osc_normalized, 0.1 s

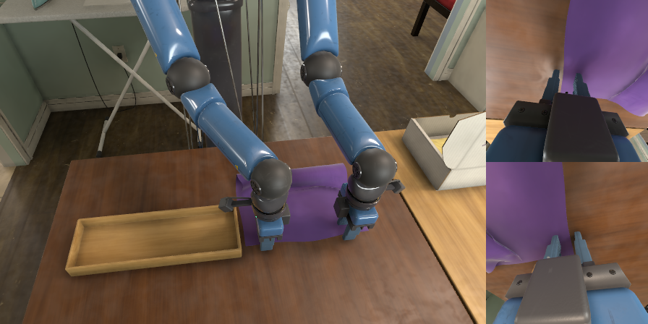R 589 0 15, -3 0 -100, 100 -7 -3, 30. L 601 199 16, -3 0 -100, -100 7 3, 30. Base. Camera 976 -127 707, -67 13 -73, 19 98 0

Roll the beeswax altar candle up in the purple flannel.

[0.002, -0.001, -0.003, 0.000, 0.000, 0.000, 0.36, -0.002, 0.002, -0.004, 0.000, 0.000, 0.000, 0.36, 0.000, 0.000, 0.000]
